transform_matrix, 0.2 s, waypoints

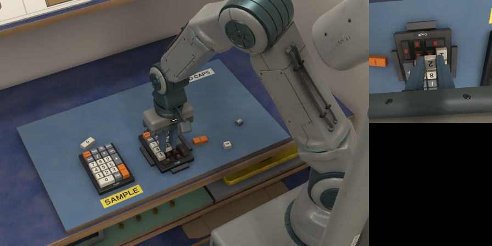R 438 166 68, 1 1 -100, 2 100 1, 16. Camera -366 642 1104, 58 -38 -72, -52 -85 3
matrix: -1.000 0.024 0.013 0.438 0.024 1.000 0.009 0.166 -0.012 0.010 -1.000 0.068; gripper: 0.016

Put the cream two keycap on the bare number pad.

matrix: -0.999 0.036 0.003 0.436 0.036 0.999 0.006 0.166 -0.003 0.006 -1.000 0.066; gripper: 0.000
